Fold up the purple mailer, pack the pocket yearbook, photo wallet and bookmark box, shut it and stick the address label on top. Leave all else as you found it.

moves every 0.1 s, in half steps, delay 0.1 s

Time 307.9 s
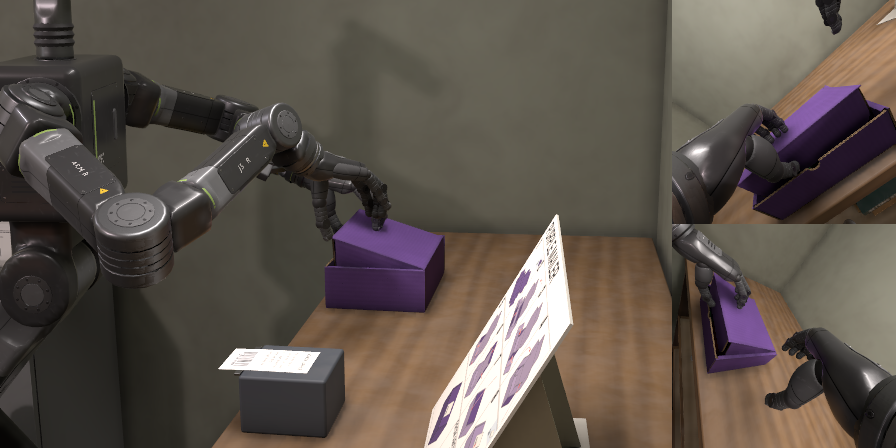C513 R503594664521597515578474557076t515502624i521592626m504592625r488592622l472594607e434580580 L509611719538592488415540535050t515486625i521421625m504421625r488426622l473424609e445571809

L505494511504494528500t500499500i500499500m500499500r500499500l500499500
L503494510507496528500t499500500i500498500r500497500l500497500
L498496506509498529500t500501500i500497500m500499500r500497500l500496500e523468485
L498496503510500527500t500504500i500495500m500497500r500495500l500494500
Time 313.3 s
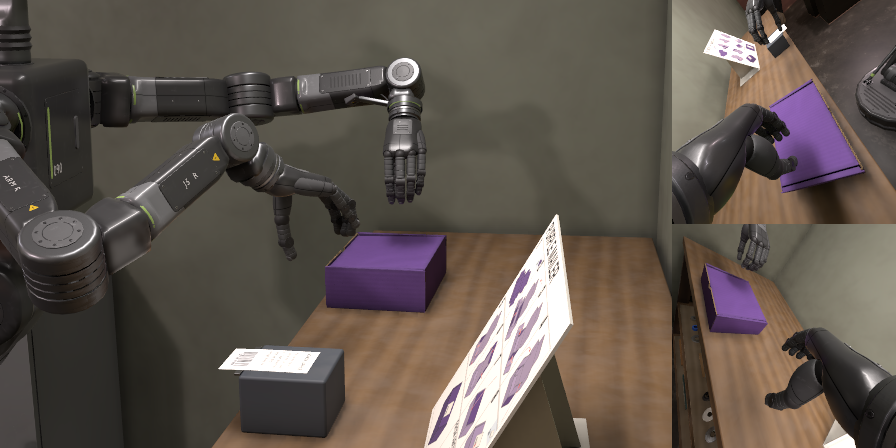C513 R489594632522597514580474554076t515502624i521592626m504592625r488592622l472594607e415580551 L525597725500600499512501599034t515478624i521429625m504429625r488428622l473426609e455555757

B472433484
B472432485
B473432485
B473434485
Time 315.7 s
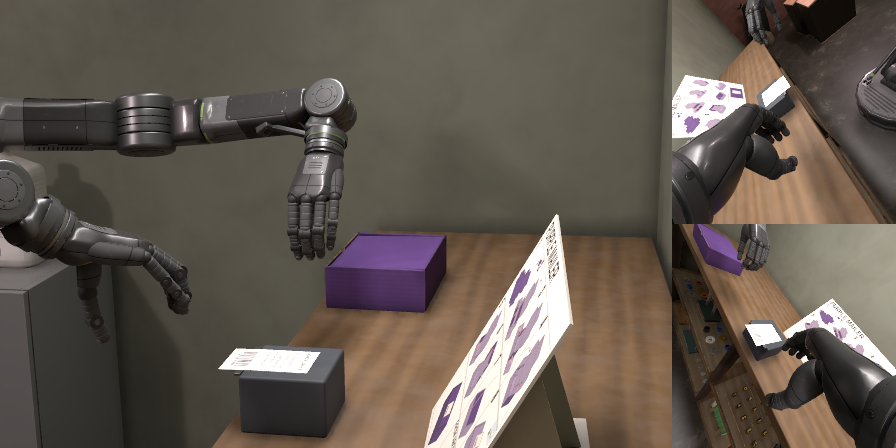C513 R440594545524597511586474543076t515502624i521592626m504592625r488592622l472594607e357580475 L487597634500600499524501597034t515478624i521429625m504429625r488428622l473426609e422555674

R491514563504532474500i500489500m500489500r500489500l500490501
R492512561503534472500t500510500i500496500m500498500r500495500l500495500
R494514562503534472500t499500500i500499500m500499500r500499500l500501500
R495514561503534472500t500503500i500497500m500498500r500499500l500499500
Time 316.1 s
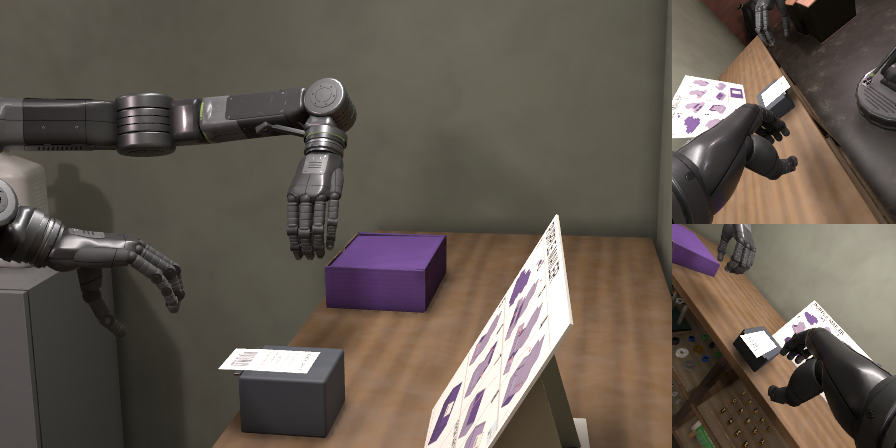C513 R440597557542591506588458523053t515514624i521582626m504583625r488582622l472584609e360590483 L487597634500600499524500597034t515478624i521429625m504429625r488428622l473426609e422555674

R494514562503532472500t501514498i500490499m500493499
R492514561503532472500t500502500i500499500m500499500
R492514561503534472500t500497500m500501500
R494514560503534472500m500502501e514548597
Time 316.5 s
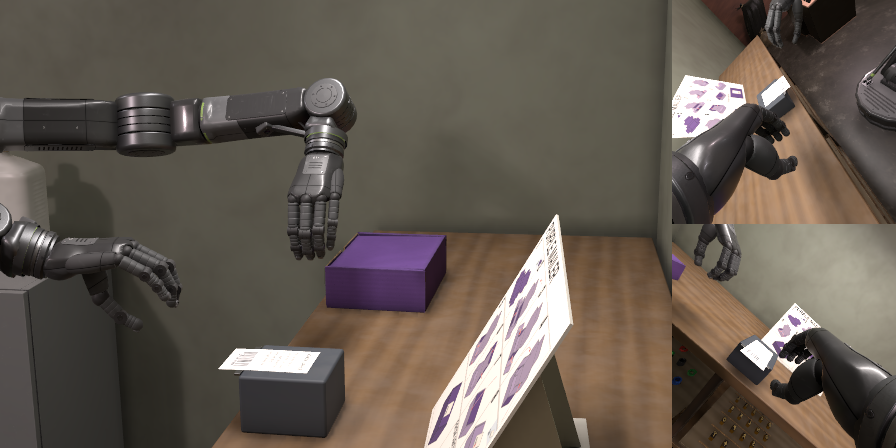C513 R440600569558582497582442503043t516520624i521577625m504579625r488581622l473582609e364604499 L487597634500600499524501597034t515478624i521429625m504429625r488428622l473426609e422555674

R495514561503534472500e514538597
R496512556502532474500t500498500
R496506536500520483500
R498502513500508493500
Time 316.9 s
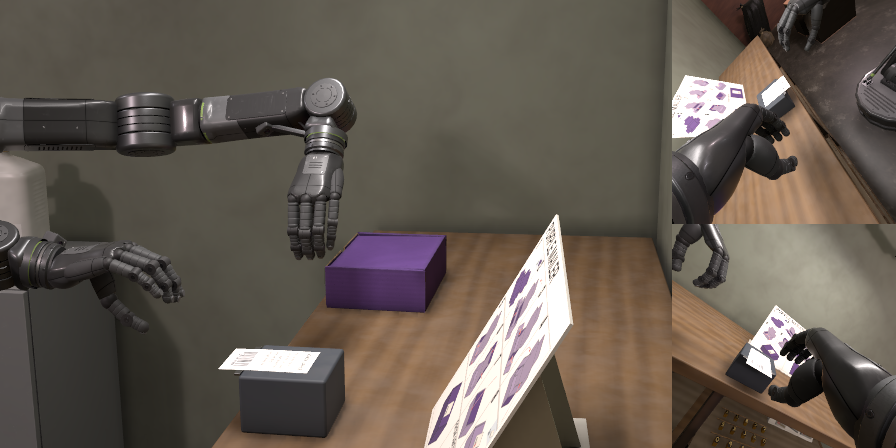C513 R440602580569571484569429485052t515514624i521581626m504581626r488581622l473582609e366612518 L487597634500600499524501597034t515478624i521429625m504429625r488428622l473426609e422555674

R498498499
R498498496
hold
hold
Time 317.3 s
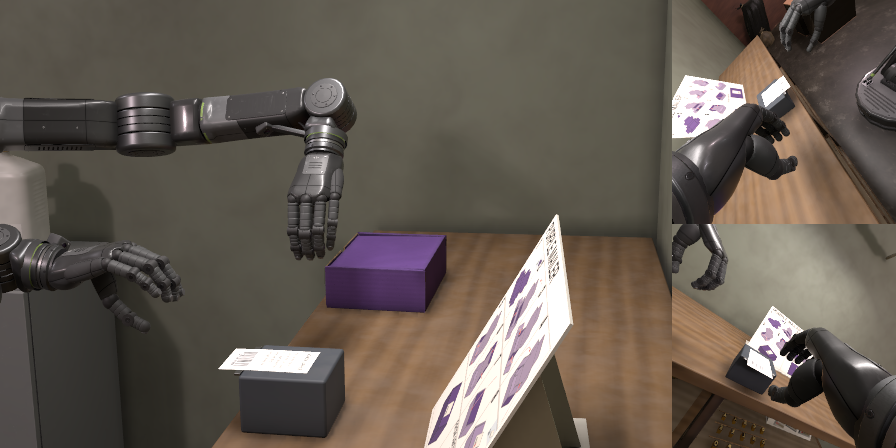C513 R440602581570570483568428484052t515514624i521581626m504580626r488581622l473582609e366613521 L487597634500600499524500597034t515478624i521429625m504429625r488428622l473426609e422555673

R512518497496500485500t500503500i500497500m500497500r500497500l500497500
R526538494492500470500t500505500i500495500m500494500r500495500l500495500
R535554493491498461500i500495500r500495500l500495500
R535552493493496462500t500504500i500495500m500494500r500495500l500495500e492500487
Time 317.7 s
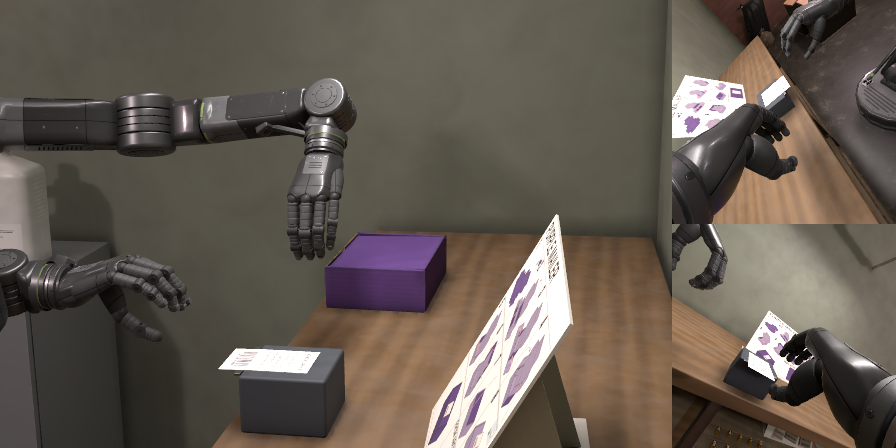C513 R443607580578560481558420486045t515517624i521577626m504577626r488578622l472579609e364614520 L487597634500600499524501597034t515478624i521429625m504429625r488428622l473426609e422555673

R538548493494496468500t500504500i500494500m500494500r500495500l500495500e502498494
R541540491494498474500t500504500i500494500m500494500r500495500l500495500e510496503
R543530489496500482500t500504500i500494500m500494500r500495500l500495500e513496509
R541520488497500488500t500504500i500494500m500494500r500495500l500495500
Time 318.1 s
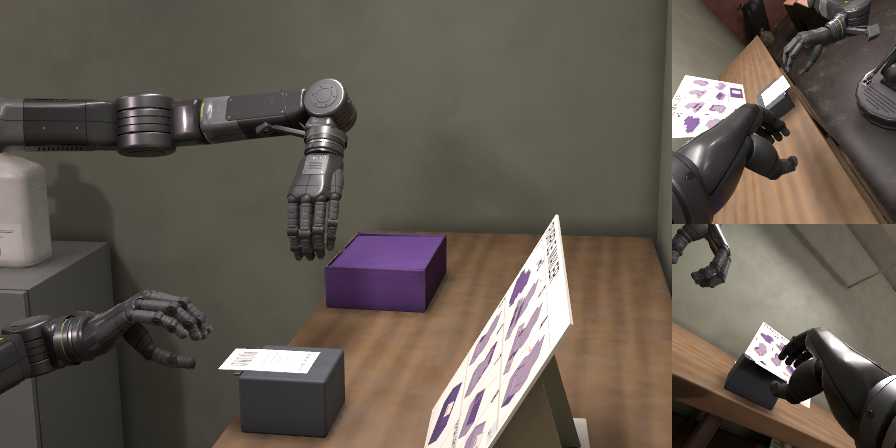C513 R452615579589542480541409491034t515521624i521571626m504569626r488572622l472573609e364614519 L487597634500600499524501597034t515478624i521429625m504429625r488428622l473426609e422555673

R537510490498500493500t500504500i500494500m500494500r500495500l500495500
R534504490500500497500t500504500i500494500m500494500r500495500l500495500
R534500490t500504500i500494500m500494500r500495500l500495500
R531500491t500504500i500494500m500494500r500495500l500495500
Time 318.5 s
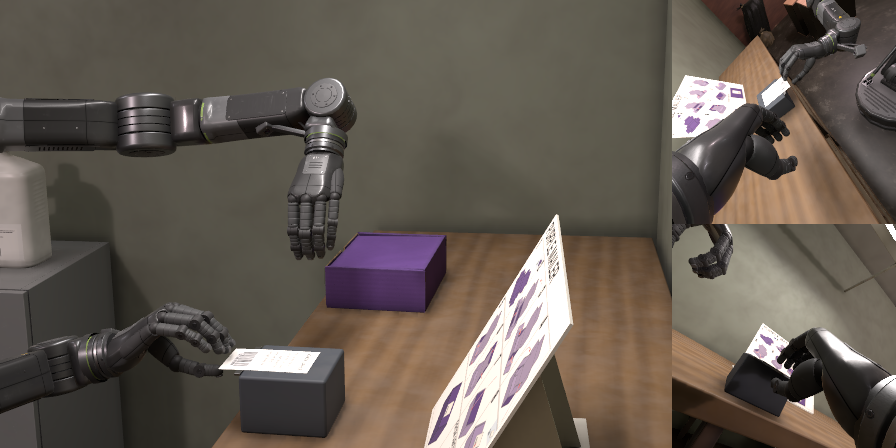C513 R460618577590537479537407492023t515525624i521563626m504562626r488566622l472567609e367613520 L487597634500600499524501597034t515478624i521429625m504429625r488428622l473426609e422555674

R520500493t499505500i500494500m500494500r500495500l500495500
Rt499505500i500494500m500494500r500495500l500495500
Rt500505500i500494500m500494500r500495500l500495500
Rt500505500i500493499m500499499r500495500l500495500
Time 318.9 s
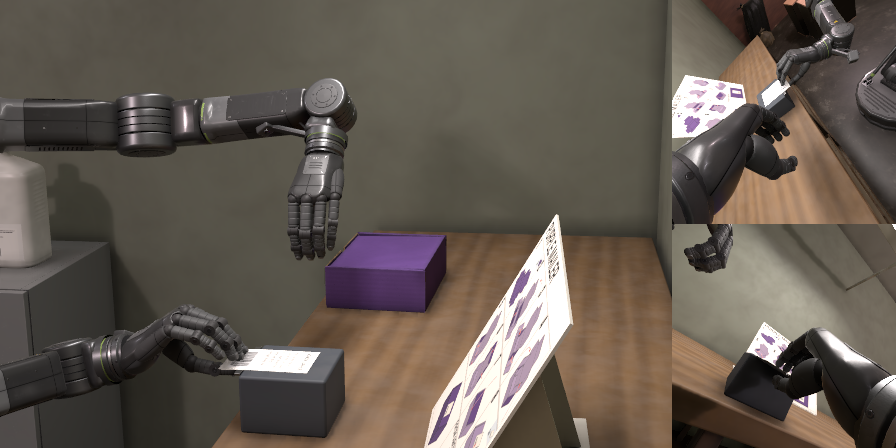C513 R464618576590538479537407492010t515531624i521556626m504556626r488560622l472561609e368612521 L487597634500600499524501597034t515478624i521429625m504429625r488428622l473426609e422555674

Rt500505500r500495500l500495500
Rt500505500i500498499m500500499r500494500l500495500
Rt500505500
Rt500505500
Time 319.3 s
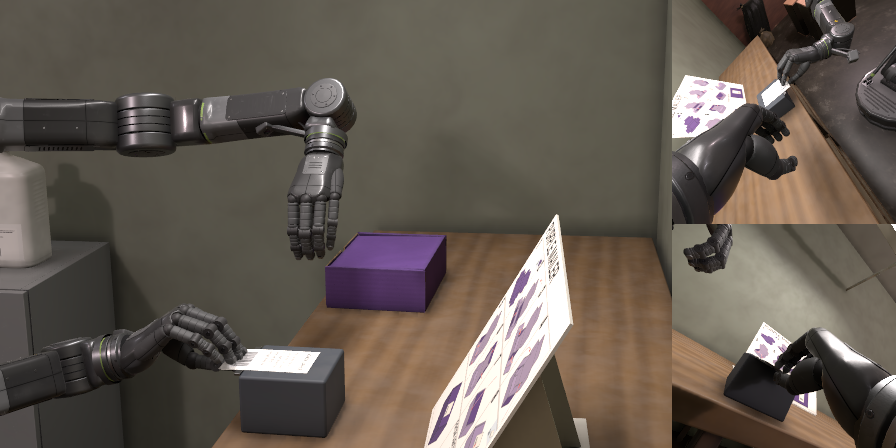C513 R464618576590538479537407492003t515537625i521554626m504555625r488553622l472555609e368612521 L487597634500600499524501597034t515478624i521429625m504429625r488428622l473426609e422555674

Rt500505500r500499499
Rt500504499i500497499m500499499r500498499l501497500
R498498499t501511495i499492497m500496498r500497499
R498494499t502518492i499488495m500494497r500497498
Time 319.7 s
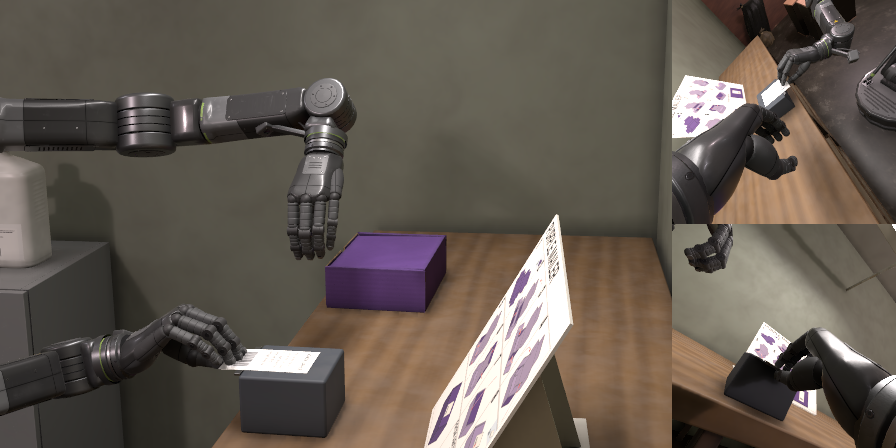C513 R464618576590538479537407492000t515540625i521555626m504555625r487553622l472552609e368612521 L487597634500600499524501597034t515478624i521429625m504429625r488428622l473426609e422555674

R496486499t502520491i499487494m500494497r501496498l500499500
R493478500i499488495
R492470501
R486460502t502517493r500497499e506492492
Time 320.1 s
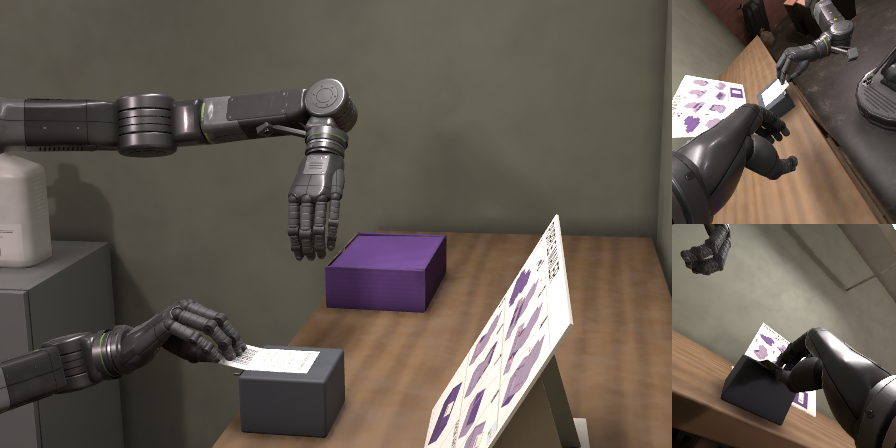C513 R464616576590538479537407492000t515542623i522553625m504553624r488552621l472551609e369611521 L487597634500600499524501597034t515478624i521429625m504429625r488428622l473426609e422555674

R482450501500500497500i499488495e507490490
R478444504m501495498e505490489
R475438504501500496500e504492491
R468430504501500496500e504492491
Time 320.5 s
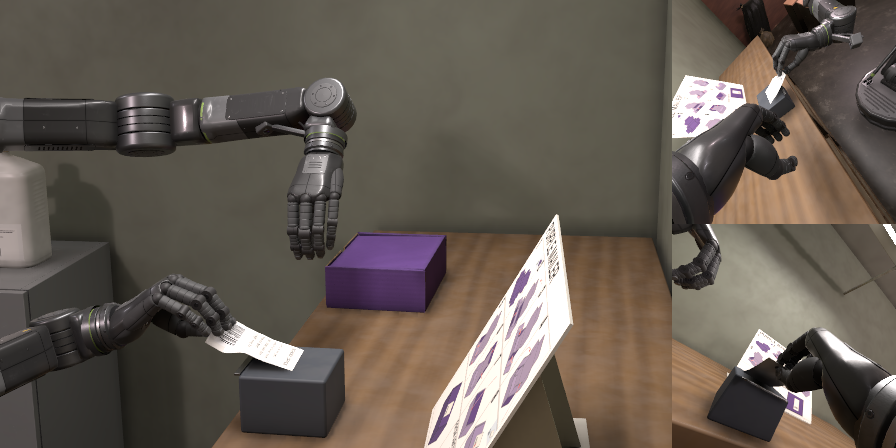C513 R460606577591537479536407492000t515543623i522553625m504554625r488550621l472551609e369610519 L487597634500600499524501597034t515478624i521429625m504429625r488428622l473426609e422555674

R458422507499500494500e503494492
R460434508e504496495
R475462504
hold
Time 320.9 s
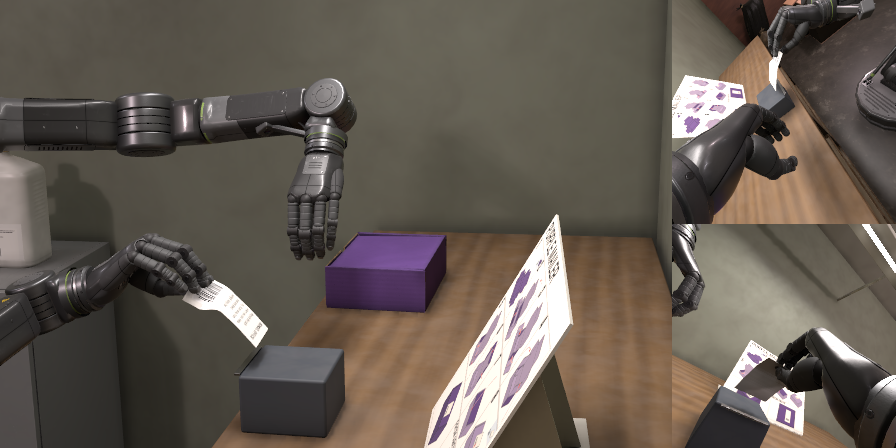C513 R453593579592534479534406493000t516543623i522553625m504554625r488550621l472551609e370609517 L487597634500600499524501597034t515478624i521429625m504429625r488428622l473426609e422555674

hold
hold
hold
hold
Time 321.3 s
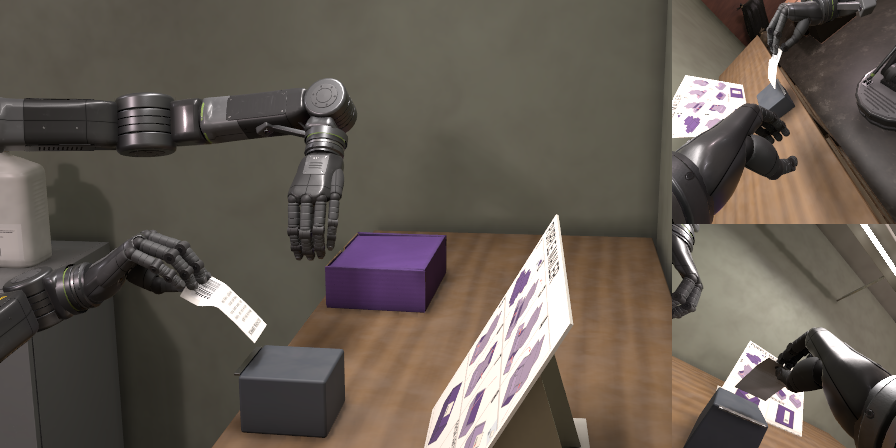C513 R453593578592534479534406493000t516543623i522553625m504554625r488550621l472551609e370609517 L487597634500600499524501597034t515478624i521429625m504429625r488428622l473426609e422555674

Rt501515494m500493497
R497498498
hold
hold
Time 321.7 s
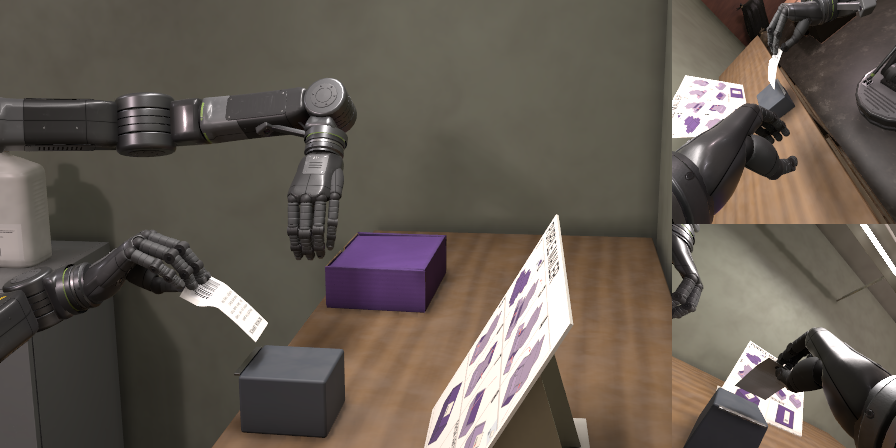C513 R453593578592534479533406493000t515543623i522553625m504554625r488549621l472551609e370609517 L487597634500600499524501597034t515478624i521429625m504429625r488428622l473426609e422555674

B501502500
B504507502
B508514504
B513522507
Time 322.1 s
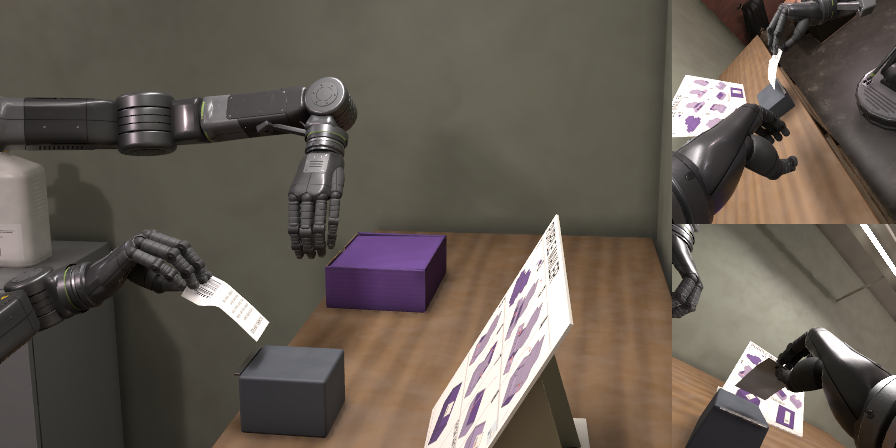C513 R454593580592534480533406493000t515543623i522553625m504554625r488549621l472551609e371609518 L488596636500600500524500597034t515478624i521429625m504429625r488428622l473426609e423555675

B517530509
B521537511
B525544513
B529549515
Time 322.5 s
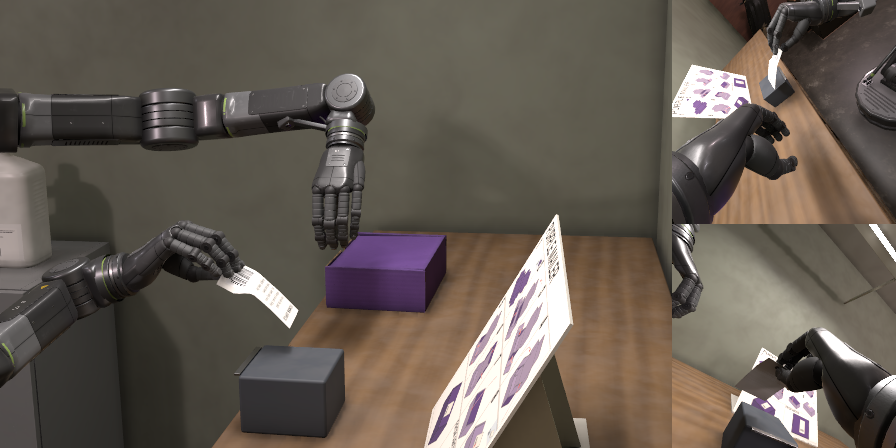C513 R465593594592534482534406493000t515543623i522553625m504554625r488549621l472551609e382609528 L497596651500600500521500598034t515478624i521429625m504429625r488428622l473426609e430555686

B531553516
B533558517
B534561518
B536563519
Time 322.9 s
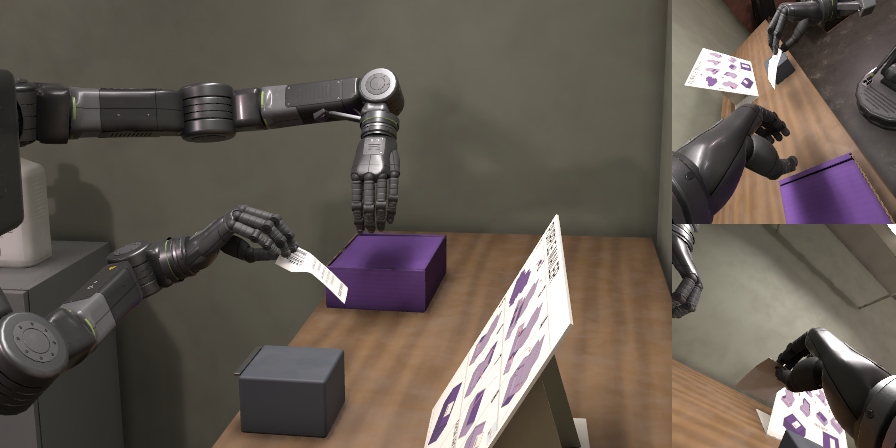C513 R483593620593534487534406495000t515543623i522553625m504554625r488549621l472551609e402609549 L512597678500600500516500599034t515478624i521429625m504429625r488428622l473426609e443555709

B536563519
B536564519
Rt502515494i498487495m501493496 B536564519
B535562518
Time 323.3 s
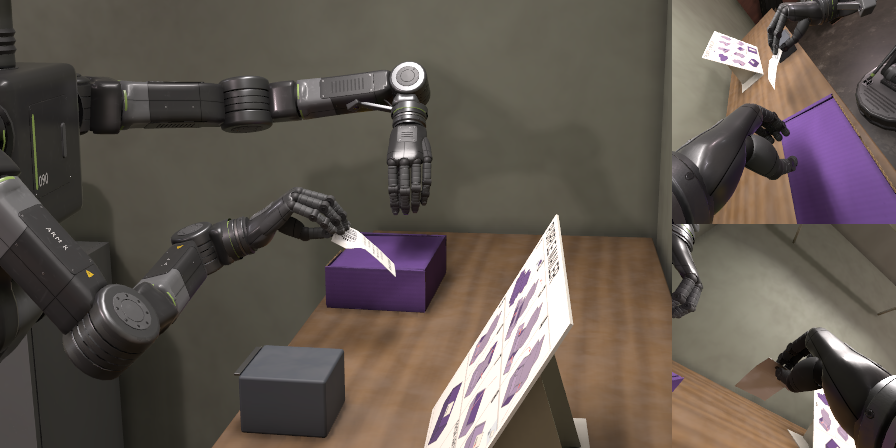C513 R502593651594534492534406497000t515543623i522553625m504554625r488549621l472551609e425609576 L528597711500600499511501599034t515478624i521429625m504429625r488428622l473426609e457555738

B533558517
B531554516
B529550515
B526544513
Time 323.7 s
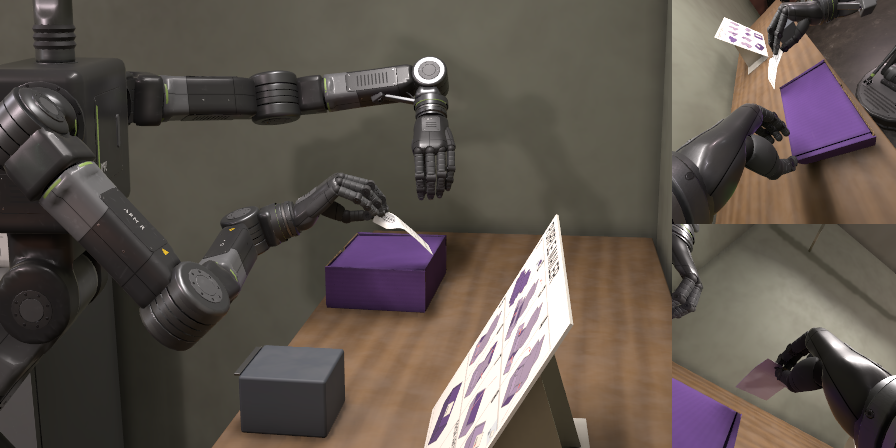C513 R517593680594534496534406499000t516542623i523552625m505553625r488549621l472551609e444609601 L541597741500600499506501600034t515478624i521429625m504429625r488428622l473426609e469555765

B522538511
B518532509
B513524507
B509516505
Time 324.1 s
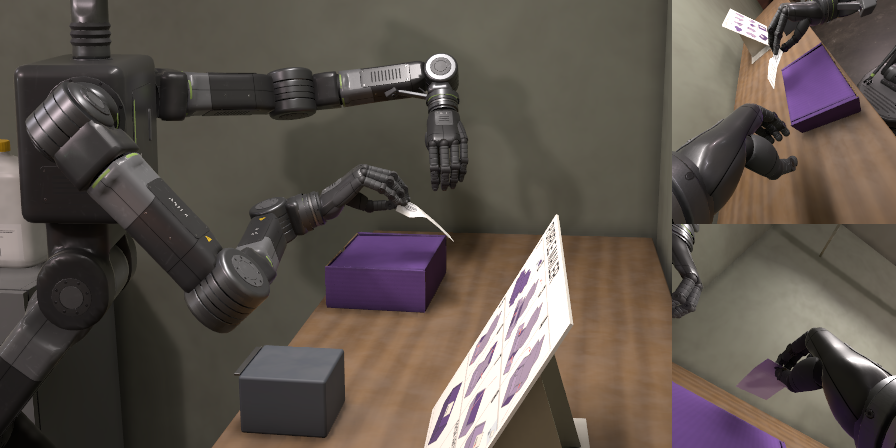C513 R527593699594534499534406500000t516542623i523552625m505553625r488549621l472551609e457609619 L548597761500600499503501600034t515478624i521429625m504429625r488428622l473426609e476555784

B505508503
hold
hold
hold
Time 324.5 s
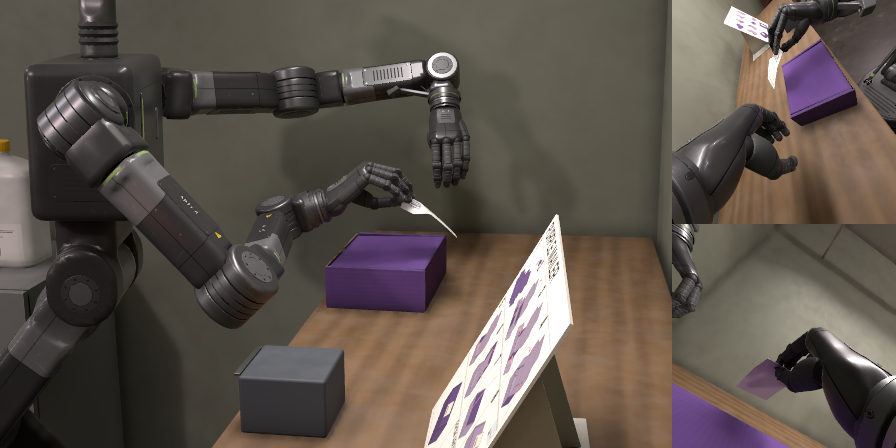C513 R528593702594534500534406500000t516542623i523552625m505553625r488549621l472551609e460609624 L549597764500600499502501600034t515478624i521429625m504429625r488428622l473426609e478555789

hold
hold
hold
hold
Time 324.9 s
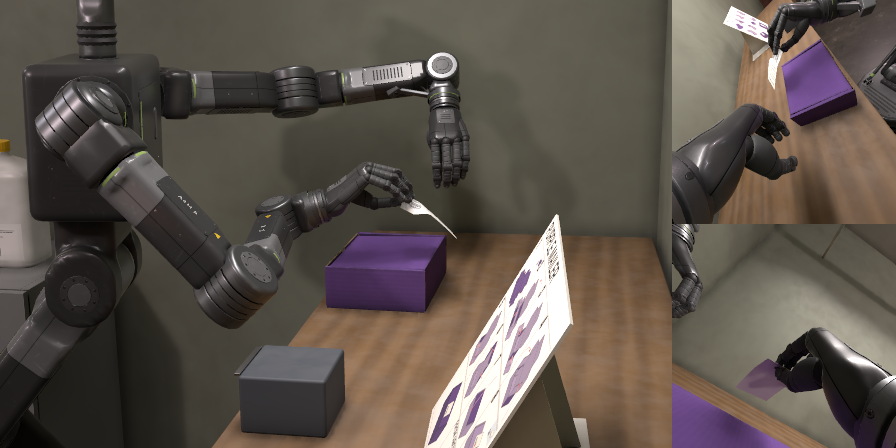C513 R528593703594534500534406500000t516542623i523552625m505553625r488549621l472551609e461609624 L549597764500600499502501600034t515478624i521429625m504429625r488428622l473426609e478555789

hold
R480502517500514500500 L475500462500504500500
R462508539500528500500t502515494i497487494 L450506429500506500500
R446510557500536500500e484520617 L434510407500508500500
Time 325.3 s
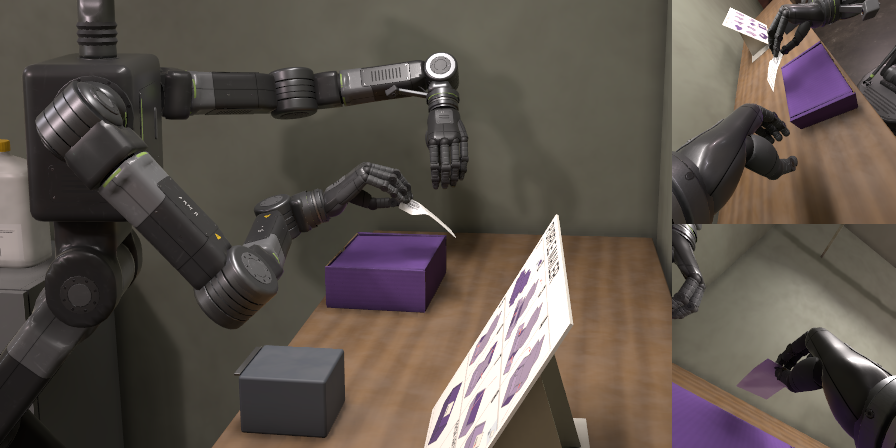C513 R527593704594534495534406498000t516542623i523552625m505553625r488549621l472551609e460609626 L547597760500600500504500600034t515478624i521429625m504429625r488428622l473426609e477556790

R447510553501536498500e496498611 L434506410500508500500
R462506535501524498500e503490574 L454502434500506500500
L480500466
hold
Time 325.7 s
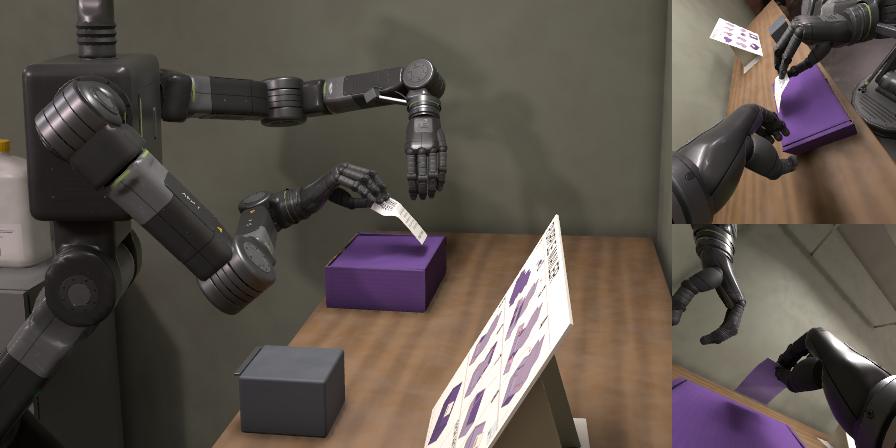C513 R518595713591533476532406491000t516542623i521552625m505553625r488549621l472551609e459611646 L536599746500600500508500600034t515478624i521429625m504429625r488428622l473426609e472561796

L498498496
hold
hold
R498514503
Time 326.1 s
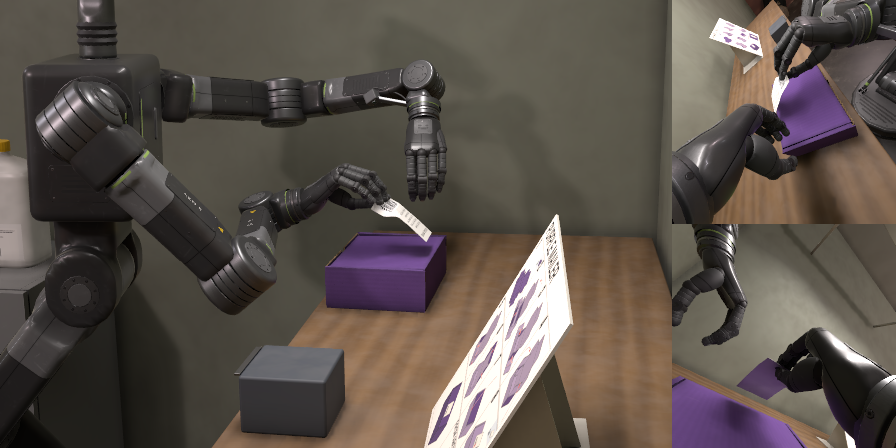C513 R518596712591534476533406491000t516542623i521552625m505553625r488549621l472551609e459611647 L536599745500600500508500600034t515478624i521429625m504429625r488428622l473426609e472561797

R501532506 L499498492500502500500
R499540504500502503500 L494502464500504500500
R495536504501500506500 L489508430500508500500
R488530503501500506500 L484510409501510498500e520506470
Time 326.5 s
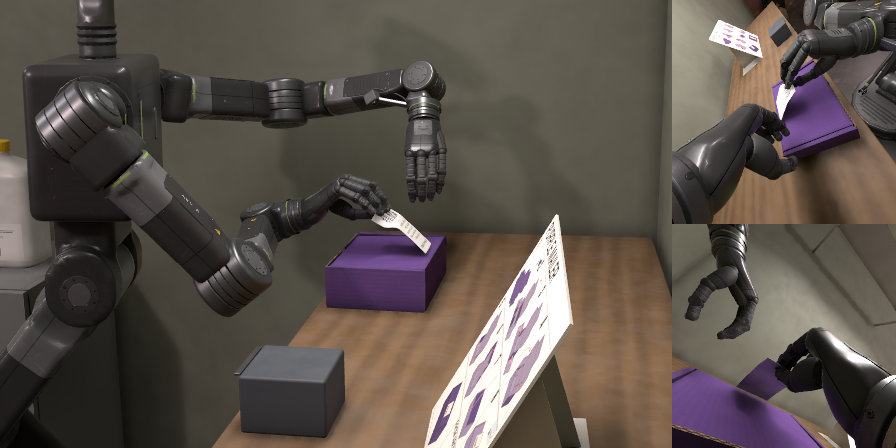C513 R519602714591535476534406491000t516542623i521552625m505553625r488549621l472551609e457612648 L536599742500600500510500600034t515478624i521429625m504429625r488428622l473426609e472561796

R483528503502500507500 L484510407501510498500e523504465
R480524503503500510500 L482510405500510500500e524504460
R480522503503500512500 L482512405500510500500
R482520504503500512500 L484512407500510500500
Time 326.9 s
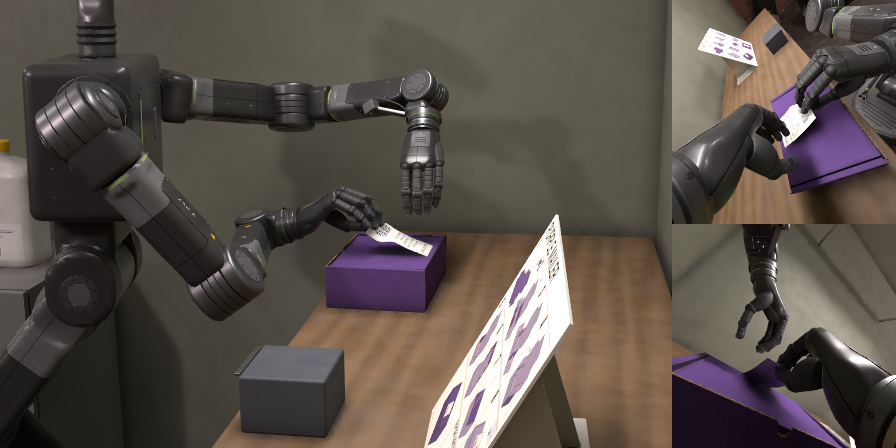C513 R516608715589540476539408490000t516542623i521552625m505553625r488549621l472551609e454614649 L533602723500600500517500599034t515478624i521429625m504429625r488428622l473426609e477563789

R483518503503500512500 L486514413500510500500
R487510501503500510500 L488528442
L493542475
L494548498
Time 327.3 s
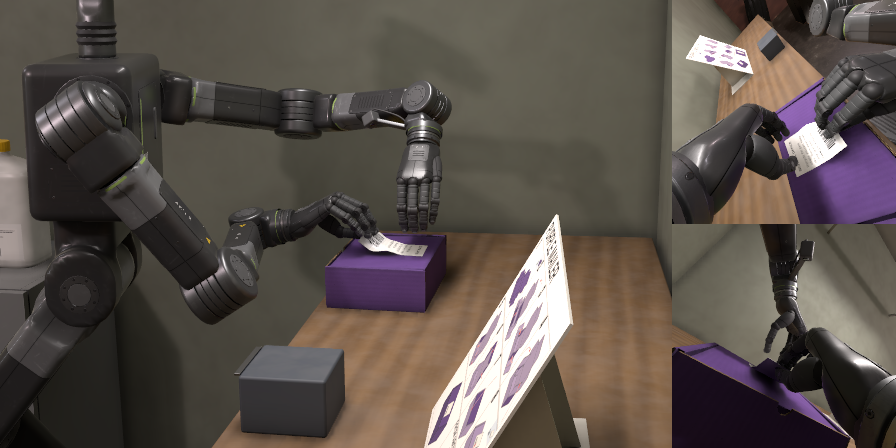C513 R513611715585547477545412488000t516542623i521552625m505553625r488549621l472551609e451616650 L531607709500600501522499598034t515478624i521429625m504429625r488428622l473426609e481565780

L497542500
L497534500
L497524498e498506503
L490496500
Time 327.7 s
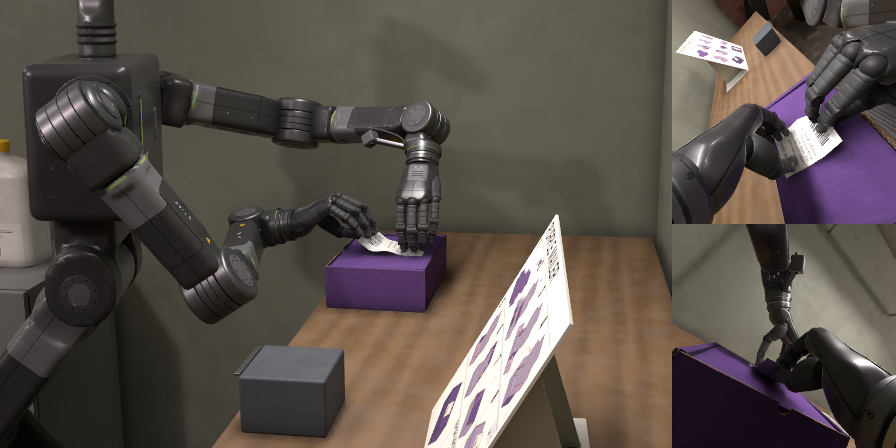C513 R513611715585547477546412488000t516542623i521552625m505553625r488549621l472551609e451616650 L531615710500600500522500598034t515478624i521429625m504429625r488428622l473426609e480570780

L482474504
L471470506m500499500
R498498499 L461484509
L465508507
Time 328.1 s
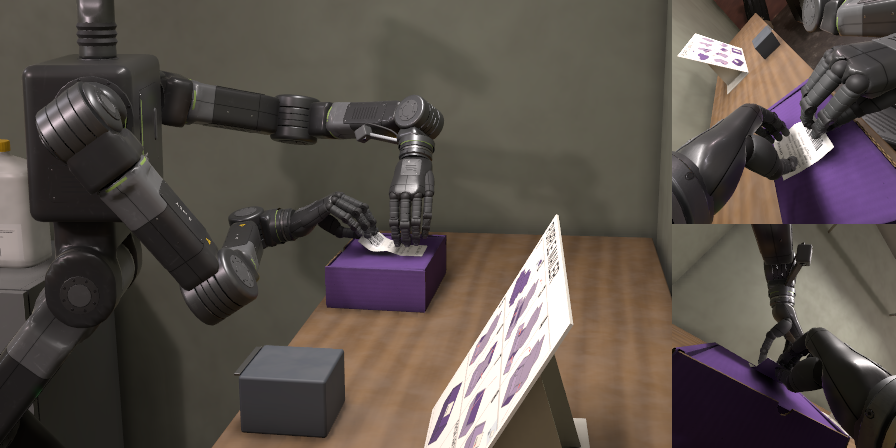C513 R513611715585547477545412488000t516542623i521552625m505553625r488549621l472551609e451616650 L527612711500600500522500598034t515478624i521429625m504429625r488428622l473426609e479568783

L478524504
L491520499
L497510498
Lt500499500
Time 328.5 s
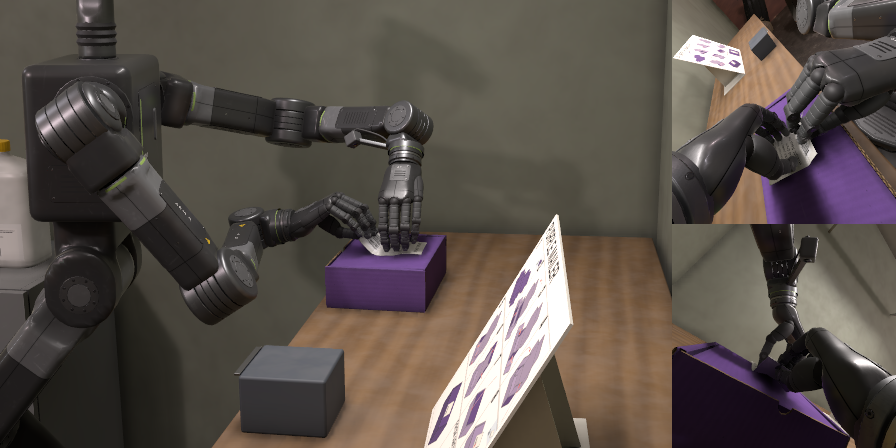C513 R513611715585547477546412488000t516542623i521552625m505553625r488550621l472551609e451616650 L523614711500600500522500598035t515479624i521429625m504429625r488428622l473426609e476570786

hold
Lm500499501
Rt501507497i499493497m500497498 Lt500498500
Rt501500500i500499500m500499500
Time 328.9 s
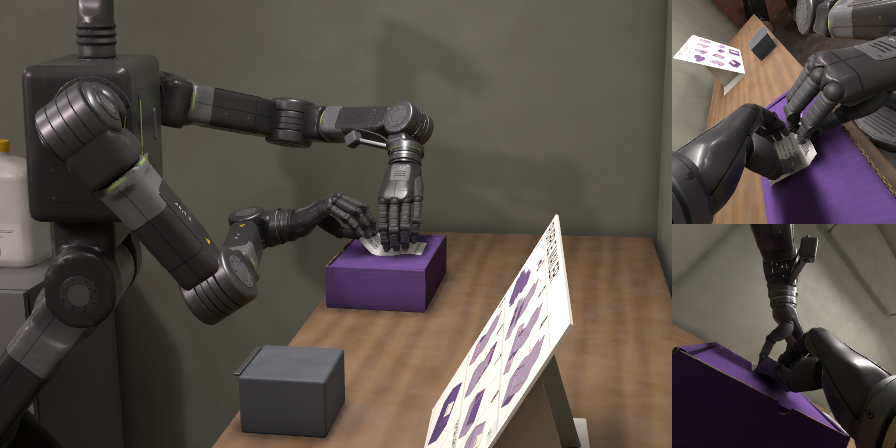C513 R513611715585547477546412488000t516542623i521552625m505553625r488550621l472551609e451616650 L523614711500600500522500598035t515479624i521429625m504429625r488428622l473426609e476570786

Rt500499500i500501500m500501500r500501500l500501500
Rt500499500i500502500m500502500r500502500l500502500 Lm500499501
Rt500498500i500503500m500503500r500503500l500503500
Rt500498500i500503500m500503500r500504500l500504500
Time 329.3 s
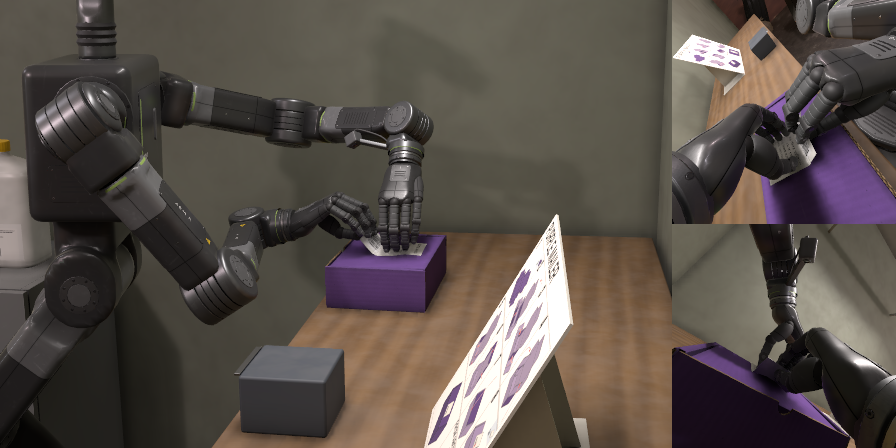C513 R513611715585547477546412488000t516539624i521553625m505554625r488551621l472552609e451616650 L523615711500600500522500598035t515479624i521429625m504429625r488428622l473426609e476570786

Rt500492499i500510500m500509500r500509500l500510500 Lt499498500m500499501
Rt500490500i500510500r500509500l500513500
Rt500490499m499507500r500510501 Lt499498500
Rt499493500m499503501l500507500
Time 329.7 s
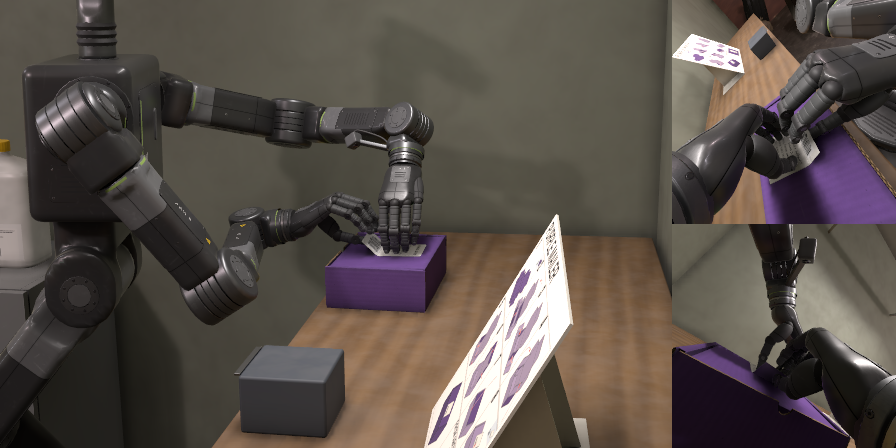C513 R513611715585547477545412488018t516529624i521563625m505563625r488560621l472563609e451616650 L523615712500600500522500598034t515477625i521429625m504428626r488428622l473426609e476571786

Rt499496500 Lt500501500m500501500
hold
Rt499500500 L498502499
Rt499501500 L498510499
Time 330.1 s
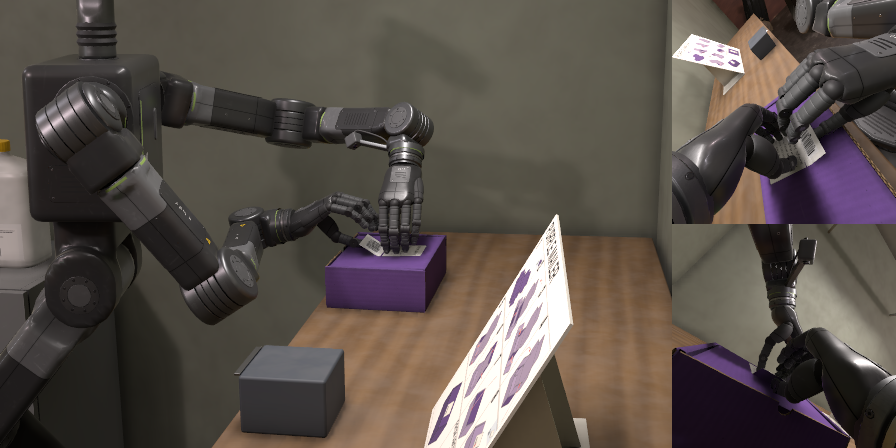C513 R513611715585547477545412488026t516524624i521565626m504565625r488565622l472567609e451616650 L523615711500600500522500598034t514477624i521429625m504428626r488428622l473426609e476571786

R497490498t499502500 L498514499
R496478495t498503500e511492498
R496464495t498504500
R495458496t497507499
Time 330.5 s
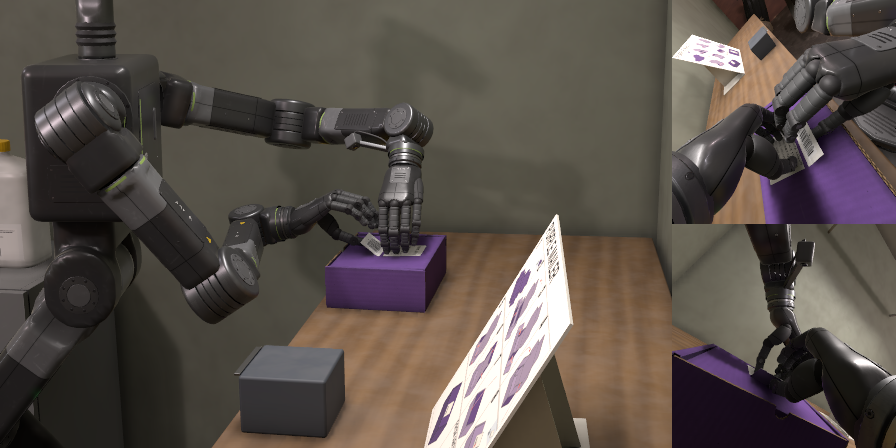C513 R513609715585547477546412488028t517521625i521565625m504565625r488565622l472567609e452615650 L523615711500600500522500598034t515478624i521429625m504429625r488428622l473426609e476571786

R491454499t497509498
R488450499t497513498 Lm499499500
R487446498t497517497
R487448498t497520496 Lt497500500
